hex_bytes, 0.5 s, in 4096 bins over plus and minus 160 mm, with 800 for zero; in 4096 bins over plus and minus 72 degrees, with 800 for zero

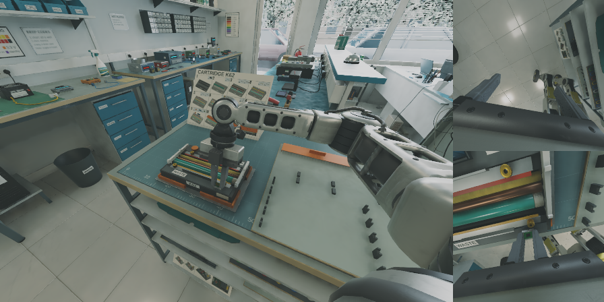R -24 356 322, -11 97 -24, 91 0 -42, 17. L -478 208 14, 0 100 0, 91 0 42, 110. Base. Head -25 37. Camera 428, 0 60 80, 100 0 0

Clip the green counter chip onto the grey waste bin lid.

80D802885800800800FFA800800800800800800000800800800800800
